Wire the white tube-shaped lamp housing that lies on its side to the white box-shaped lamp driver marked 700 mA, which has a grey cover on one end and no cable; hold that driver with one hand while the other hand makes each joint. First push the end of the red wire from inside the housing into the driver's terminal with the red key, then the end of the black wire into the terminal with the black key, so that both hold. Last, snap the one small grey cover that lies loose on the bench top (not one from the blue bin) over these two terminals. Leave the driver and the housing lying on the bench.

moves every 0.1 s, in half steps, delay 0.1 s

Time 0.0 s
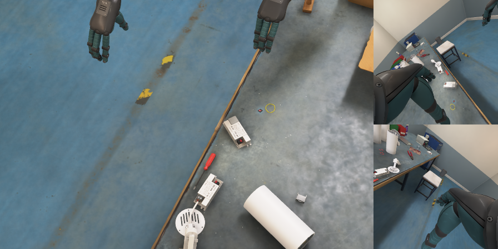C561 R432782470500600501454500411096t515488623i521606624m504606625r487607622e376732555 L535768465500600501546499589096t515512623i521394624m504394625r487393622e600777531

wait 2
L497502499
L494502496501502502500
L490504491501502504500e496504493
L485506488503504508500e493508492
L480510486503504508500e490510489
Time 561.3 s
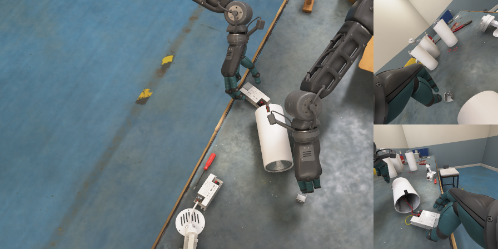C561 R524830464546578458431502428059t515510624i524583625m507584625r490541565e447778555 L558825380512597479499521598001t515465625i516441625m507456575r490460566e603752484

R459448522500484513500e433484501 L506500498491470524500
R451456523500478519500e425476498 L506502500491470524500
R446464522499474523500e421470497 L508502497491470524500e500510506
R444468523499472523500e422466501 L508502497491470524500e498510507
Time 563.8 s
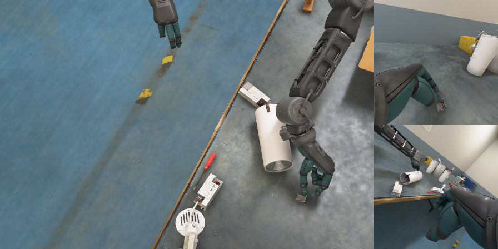C561 R471799488504598483522483404059t515510624i524583625m507584625r490540566e388735568 L561831379475578443408500540001t515465625i516441625m507456575r490460566e593767492

L500500500
hold
L497504499
L496508499
L494512500
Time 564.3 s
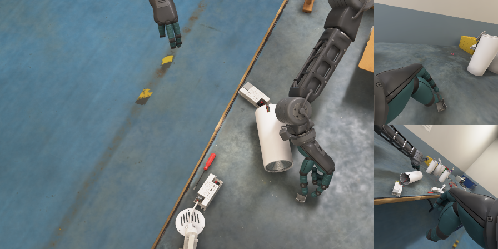C561 R471799488504598483522483404059t515510624i524583625m507584625r490540566e389735568 L561831379475578442408500539001t515465625i516441625m507456575r490460566e592767491

L496512499
L496512499
L497510499
L497510499
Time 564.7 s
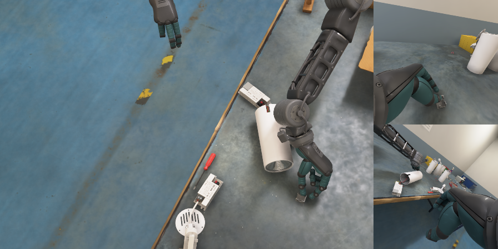C561 R471799488504598483522483404059t515510624i524583625m507584625r490540566e389735568 L560834379475578442408500539001t515465625i516441625m507456575r490460566e590767491

L497512499
L497514499
L497512499
hold
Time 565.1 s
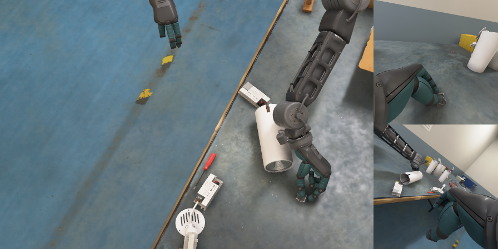C561 R471799488504598483522483404059t515510624i524583625m507584625r490540566e389735568 L560836378475578442408500539001t515465625i516441625m507456575r490460566e588768491

hold
L500500500
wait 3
L499500498t500494500i500504500
L499502498
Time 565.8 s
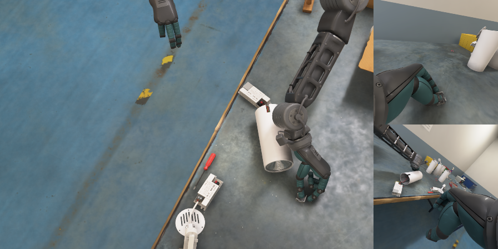C561 R471799488504598483522483404059t515510624i524583625m507584625r490540566e389735568 L560837378475578442408500539001t515465625i516441625m507456575r490460566e587768491

Li500504500
Lt500496500i501505500
L500500500t500498499i500502500
Lt500494498i501505498m500500499r500500499
